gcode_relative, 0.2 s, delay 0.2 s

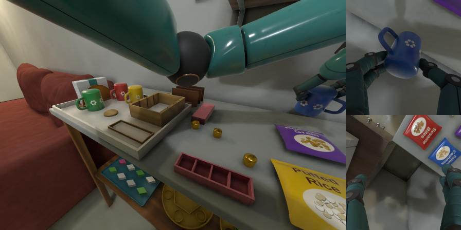R 426 -276 221, -1 0 -100, 64 77 -1, 126, tips 0 -75 146, 12 74 147, -12 74 147. L 653 -9 97, 67 11 -74, -49 81 -33, 49, tips 0 33 145, 12 -33 146, -12 -33 146. Base. Head 44 28. Camera 166 63 193, 64 61 -47, 69 -72 0

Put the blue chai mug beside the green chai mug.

T2 G91 G1 X-5.5 Y7.1 Z2.7 A0.0 B0.0 C-1.0 S34.0
